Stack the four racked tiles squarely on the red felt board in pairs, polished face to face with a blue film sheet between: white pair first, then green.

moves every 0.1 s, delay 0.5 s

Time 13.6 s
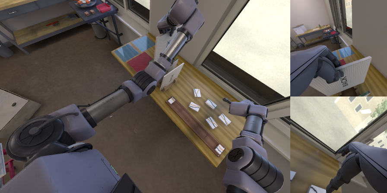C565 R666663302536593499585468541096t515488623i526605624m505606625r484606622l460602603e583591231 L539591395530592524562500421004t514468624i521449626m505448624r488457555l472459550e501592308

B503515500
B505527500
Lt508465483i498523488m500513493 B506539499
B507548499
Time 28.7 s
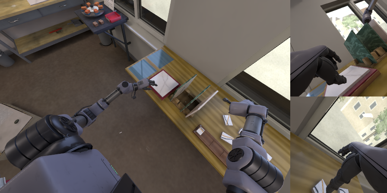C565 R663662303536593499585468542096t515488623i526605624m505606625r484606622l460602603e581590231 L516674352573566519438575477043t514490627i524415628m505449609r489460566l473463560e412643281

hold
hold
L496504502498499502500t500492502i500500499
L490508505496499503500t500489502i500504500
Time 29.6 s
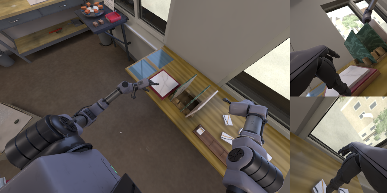C565 R663661303536593499585468542096t515488623i526605624m505606625r484606622l460602603e581590231 L515674353572567519438574476068t515511623i525400626m505457575r489460566l473463560e412643281

L462519518487491511500t499489500i499509500
L462516519488490511500t500490500i499510500
L461514520489488511500t500492500i499510500
L460511521489487511500t500494500i499511500
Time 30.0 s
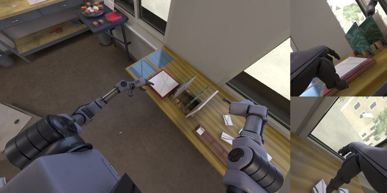C565 R663662303536593499585468542096t515488623i526605624m505606625r484606622l460602603e581590231 L505681357564576512431563464047t516494624i525408626m505457575r489460566l473463560e409641283

L459509521490486511500t500501500i500504500
L460506521491486510500t501487497i499516496m500500497r500500498l500499498
L459504521492484509500t500499500i500502500m500500499r500501500l500499500
L459502521493483509500t500497500i500504500r500501500
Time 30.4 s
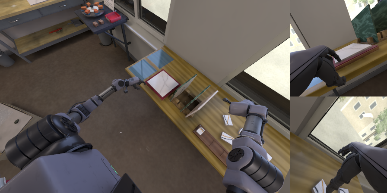C565 R663662303536593499585468542096t515488623i526605624m505606625r484606622l460602603e581590231 L489690364550586503429543445029t515482624i524419626m505457575r489460566l473463560e404637285

L459499522494483508500t501487496i499513496m500500499r500500498l500500499
L460497522496482508500t500502501i500498501m500500501r500499500l500501500
L461494522497482507500
L461492522498481507500
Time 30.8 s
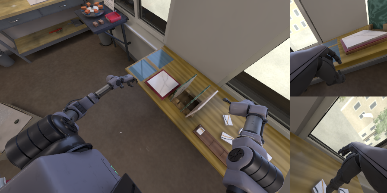C565 R663662303536593499585468542096t515488623i526605624m505606625r484606622l460602603e581590231 L471694373537593498436524427017t515476624i522431625m505456574r489460566l473462559e399633288

L462490523499482506500i500497500r500500501
L463488523501482505500
L462486523502481505500
L464483521504481505500
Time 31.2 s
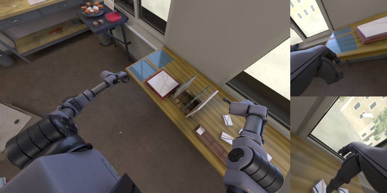C565 R663662303536593499585468542096t515488623i526605624m505606625r484606622l460602603e581590231 L454694382526596497454510412002t516466622i522441623m505457573r489460564l473462558e395629291

L465481521505481504500
L468481520506482503500
L473483518505485502500
L481487513504489502500
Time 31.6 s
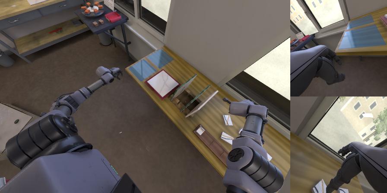C565 R663661303536593499585468542096t515488623i526605624m505606625r484606622l460602603e581590231 L437690391518598501478505403016t515475625i522431626m505457574r489460566l473463559e391625293

L487490509503493501500
L494495504
L498499501501499500500
L500500500
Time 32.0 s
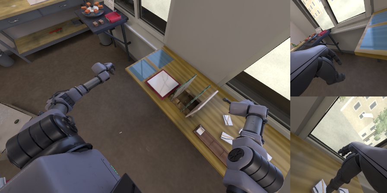C565 R663662303536593499585468542096t515488623i526605624m505606625r484606622l460602603e581590231 L422682400511599511504511401016t515475625i522431625m505457574r489460566l473463559e388620295

hold
B500500499
B497502492
B492506478
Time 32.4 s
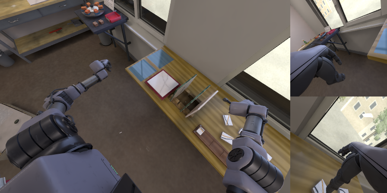C565 R663662303536593499585468542096t515488623i526605624m505606625r484606622l460602603e581590231 L416678404508598517515515402016t515475625i522431625m505457574r489460566l473463559e387618296

B487512461
B483517447
B479520436
B476522429
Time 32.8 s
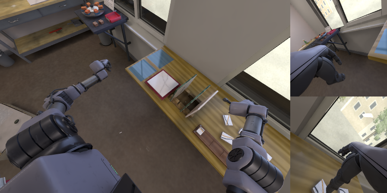C565 R663662303536593499585468542096t515488623i526605624m505606625r484606622l460602603e581590231 L416678405508598517515516402016t515475625i522431625m505457574r489460566l473463559e387618296

B476523428
B477522429
B478521433
B481518443
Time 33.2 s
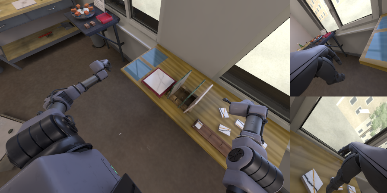C565 R663663297536593498586468540096t515488623i526605624m505606625r484606622l460602603e579591227 L419679404509598517513516402016t515475625i522431625m505457574r489460566l473463559e387620297

B486514456
B490509470
B496504487
hold
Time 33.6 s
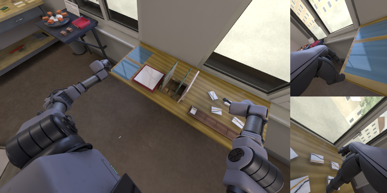C565 R664662296536593498586468539096t515488623i526605624m505606625r484606622l460602603e579590227 L421678406509598517512516402016t515475625i522431625m505457574r489460566l473463559e389619299

hold
hold
hold
L499506500
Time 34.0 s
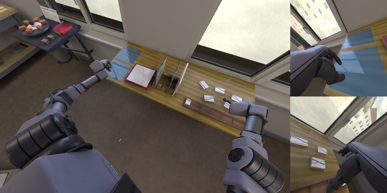C566 R662663300536593500585468542096t515488623i526605624m505606625r484606622l460602603e580591229 L415679401508598517516516403016t515475625i522431625m505457574r489460566l473463559e386619293

L498514500
L497525500
L496532500
L497532500500499500500
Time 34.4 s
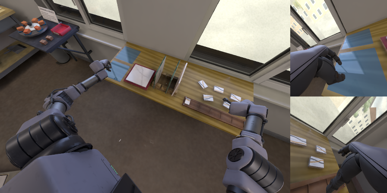C566 R661662302536593500585468543096t515488623i526605624m505606625r484606622l460602603e580591229 L414679401508598517516516403016t515475625i522431625m505457574r489460566l473463559e386619293

L498527500
L499517500
L498510498
L497504493
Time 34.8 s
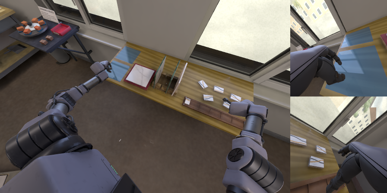C566 R661663302536593500585468543096t515488623i526605624m505606625r484606622l460602603e580591229 L413684401508598517516516403016t515475625i522431625m505457574r489460566l473463559e389623292

L494503487
L492503482t499502500
L491503480
L491502481t499505500
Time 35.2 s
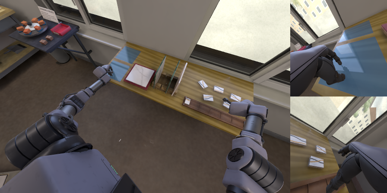C566 R661663302536593500585468543096t515488623i526605624m505606625r484606622l460602603e580591230 L412695401508598517517515403016t515475625i522431625m505457574r489460566l473463559e397629292

L492502482t499506500
L494500486
L496497491501500501500t499506501
L496494490503499502500t499505501
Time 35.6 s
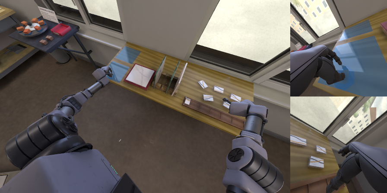C566 R661663302536593500585468542096t515488623i526605624m505606625r484606622l460602603e580591229 L410696397508598517517516403013t516472624i522431625m505457574r489460566l473463559e393628288

L495492487506498503500t500500501
L492492480511498504500t500497500
L491494476513498505500
L492496477512498504500
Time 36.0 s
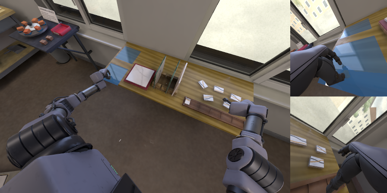C566 R661663302536593500585468543096t515488623i526605624m505606625r484606622l460602603e580591229 L407696390508598517517516403016t515475624i522431625m505457574r489460566l473463559e385625284

L495497485508498502500
L498498493504499501500
L500500498
hold
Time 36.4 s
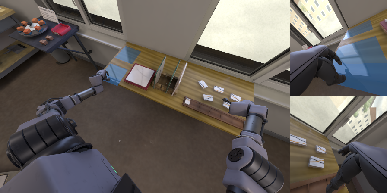C566 R661662302536593500585468543096t515488623i526605624m505606625r484606622l460602603e580591229 L405693385503597526519525405019t515478625i522431625m505457574r489460566l473463559e379621280

hold
L499502498503499501500
L499505496506498502500
L500510493510496504500
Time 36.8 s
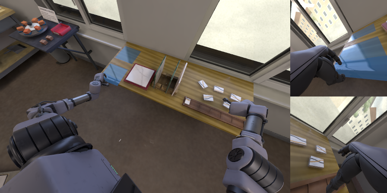C566 R661663302536593500585468543096t515488623i526605624m505606625r484606622l460602603e580591229 L403691379498592538519538409017t515476624i522431625m505457574r489460566l473463559e374618275

L500513492513495505500
L501516492516493506500
L502516496517493505500
L506514503515494505500
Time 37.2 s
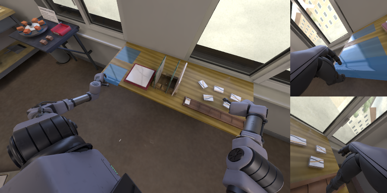C566 R661663302536593500585468542096t515488623i526605624m505606625r484606622l460602603e580591229 L402691379497592539519539410017t515476624i522431625m505457574r489460566l473463559e374619274

L507509508512495504500t500498500i500501500
L507504511509496503500t500495500i499504500
L506500509505498502500
L504497506t500495500i499504500
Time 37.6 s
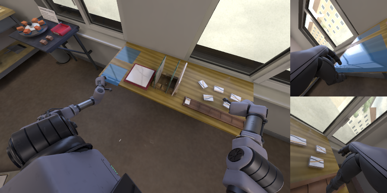C566 R661663302536593500585468542096t515488623i526605624m505606625r484606622l460602603e580591229 L402696376487583554522555420017t515476624i522431625m505457574r489460566l473463559e381629268

L502496502t500496500i499505500
L501496500t500496500
L501497498t500496500i500505500
L501498498t500496500i500505500
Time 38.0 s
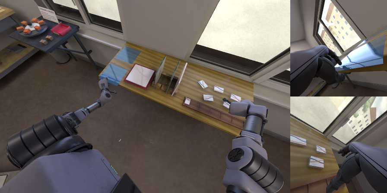C566 R661662302536593500585468543096t515488623i526605624m505606625r484606622l460602603e580591229 L404700379478571567524570433014t515474624i522433625m505457574r489460566l473463559e394639269

L501499497t500496500i500505500
L501499497t500495500i500505500
L501499497t500495500i500505500
L502499498t500495500i500506500
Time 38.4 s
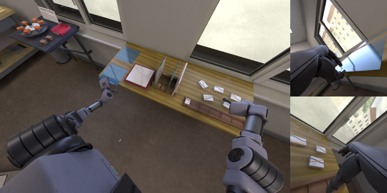C566 R661663302536593500585468543096t515488623i526605624m505606625r484606622l460602603e580591229 L405698380477570568524571434006t515468624i522439626m505457574r489460566l473463559e395639270

L502499498t500495500
L501499499t500494500i499506499
L501497500499500500500t500493499i499506498
L502490504497499502500i500504499
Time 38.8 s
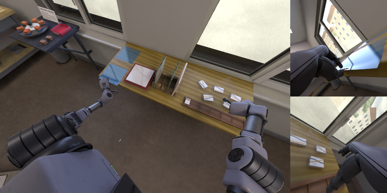C566 R661663302536593500585468543096t515488623i526605624m505606625r484606622l460602603e580591229 L406698379477570568524571434000t515463625i521444626m505457574r489460566l473463559e394639269

L503483508494499503500t501492498i499507498m500500499r500500499l500499499
L505477512491500504500m500500498r500500498
L506473515489500505500m500500497r500500497l500499498
L508471518489500505500
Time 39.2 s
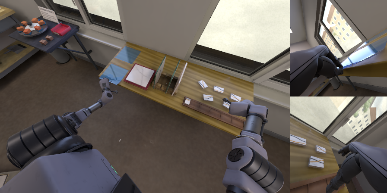C566 R661663302536593500585468543096t515488623i526605624m505606625r484606622l460602603e580591229 L406697379477570568524571434000t515460625i521447626m505457574r489460566l473463559e394639268

L509471519490500505500m500500498
L508477516492500504500
L505484510494500503500r500500499
L502492504
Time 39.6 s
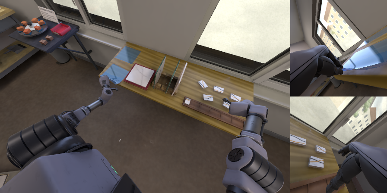C566 R661663302536593500585468543096t515488623i526605624m505606625r484606622l460602603e580591229 L408691381474575561522566429000t513459626i521448626m505457573r489460565l473462558e391636270

hold
L500500500l500500499
hold
hold
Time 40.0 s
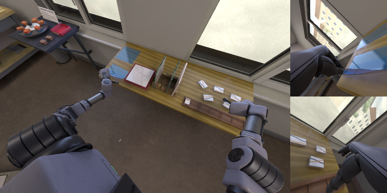C566 R661663302536593500585468542096t515488623i526605624m505606625r484606622l460602603e580591229 L410680388469581550518557420000t513459626i521448626m505456570r489460563l473462557e390633276

hold
hold
hold
hold
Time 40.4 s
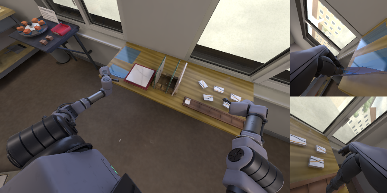C566 R661663302536593500585468543096t515488623i526605624m505606625r484606622l460602603e580591229 L411678389468582548517555418000t513459626i521448626m505457570r489460562l473462557e389632278

hold
hold
L502496504500500501500
L504491508500500502500
